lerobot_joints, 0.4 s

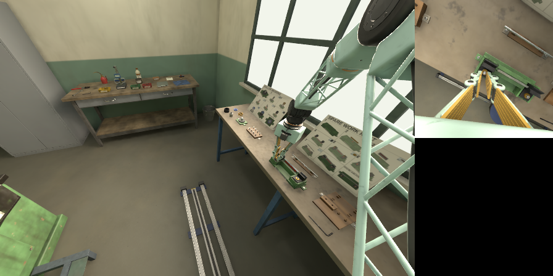R joints -12 43 99 0 38 32, 816 165 77, 0 0 -100, -34 -94 0, 13. Torso joints 147. Base. Camera 55 252 728, 68 38 -63, 49 -87 0
{"j1.pos": -11.8, "j2.pos": 43.2, "j3.pos": 98.9, "j4.pos": 0.2, "j5.pos": 37.6, "j6.pos": 31.7, "grip.pos": 8, "t1.pos": 147.3, "forward.pos": 0.0, "left.pos": 0.0, "turn_left.pos": 0.0}

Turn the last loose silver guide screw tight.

{"j1.pos": -11.4, "j2.pos": 43.0, "j3.pos": 99.0, "j4.pos": 0.2, "j5.pos": 37.9, "j6.pos": 5.1, "grip.pos": 0, "t1.pos": 147.3, "forward.pos": 0.1, "left.pos": 0.0, "turn_left.pos": 0.0}
